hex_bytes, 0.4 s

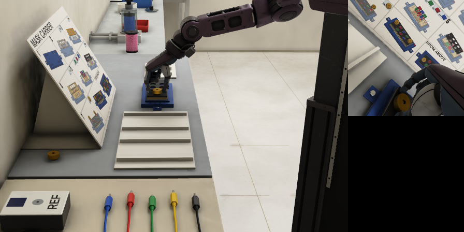R -44 477 1344, 0 100 0, -100 0 -3, 17, tips 7 19 105, 18 60 106, 6 37 59, -8 33 54, -17 33 48. Base. Camera 522, 0 38 92, 100 -1 0

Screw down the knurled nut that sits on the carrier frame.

800800800800800800FFF81E8937FA7EC7687EC800800800800800800800800800800800800
